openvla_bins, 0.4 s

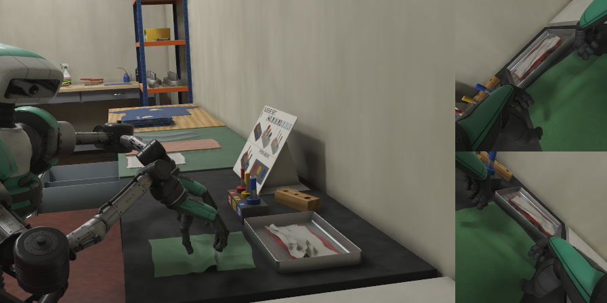R -57 226 1344, 7 98 20, 95 -12 27, 50, tips 15 14 124, 21 79 126, 4 79 126, -13 80 122, -28 82 110. L -87 191 1533, 7 98 19, -100 8 -4, 50, tips 15 -15 124, 21 -80 126, 4 -80 125, -12 -80 121, -28 -82 109. Base. Camera 526, -5 -98 -19

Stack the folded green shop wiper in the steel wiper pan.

132 151 130 128 128 128 112 128 129 128 128 126 128 128 126 128 128 127 128 128 125 128 134 150 132 130 128 128 155 128 130 128 128 125 128 128 125 128 128 126 128 128 127 128 128 128 128
